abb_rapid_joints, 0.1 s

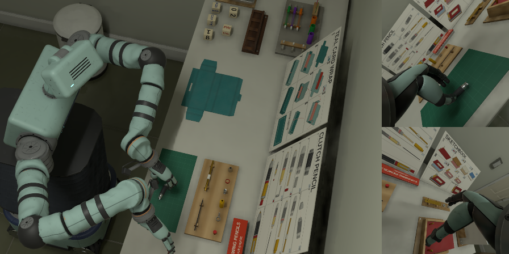R joints 118 93 -75 102 -139 108 -147, 593 -385 192, 0 0 -100, 83 -55 0, 81, tips 13 -10 103, 18 89 104, 3 90 105. L joints 133 20 -94 89 99 -84 119, 531 -147 56, -1 0 -100, -99 15 1, 27, tips 12 -19 104, 18 -59 105, 4 -59 105. Torso joints 93. Base. Camera 794 -969 1777, -11 52 -84, 97 24 2
T_ROB_R: MoveAbsJ [117.8,93.1,-75.0,102.1,-138.6,108.2,-147.0], vmax, fine, tool0;
T_ROB_R: g_MoveTo 80.6;
T_ROB_R: Set_thumb [12.8,-10.5,103.3];
T_ROB_R: Set_index [17.8,89.1,104.2];
T_ROB_R: Set_middle [3.4,89.7,105.3];
T_ROB_L: MoveAbsJ [133.2,20.5,-93.5,89.3,98.9,-84.2,119.1], vmax, fine, tool0;
T_ROB_L: g_MoveTo 27.4;
T_ROB_L: Set_thumb [12.4,-19.2,104.1];
T_ROB_L: Set_index [17.7,-59.2,104.9];
T_ROB_L: Set_middle [3.5,-59.2,105.0];
Set_torso [92.7];
Set_base [0.0,0.0,0.0];

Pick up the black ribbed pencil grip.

T_ROB_R: Set_thumb [12.6,-10.3,103.3];
T_ROB_R: Set_index [17.8,89.0,104.3];
T_ROB_R: Set_middle [3.4,89.6,105.3];
T_ROB_L: MoveAbsJ [131.8,19.4,-94.5,89.1,96.7,-83.4,120.0], vmax, fine, tool0;
T_ROB_L: g_MoveTo 27.7;
T_ROB_L: Set_thumb [12.3,-19.0,104.1];
T_ROB_L: Set_index [17.7,-59.8,104.8];
T_ROB_L: Set_middle [3.5,-59.2,104.9];
Set_base [-0.1,0.2,0.0];
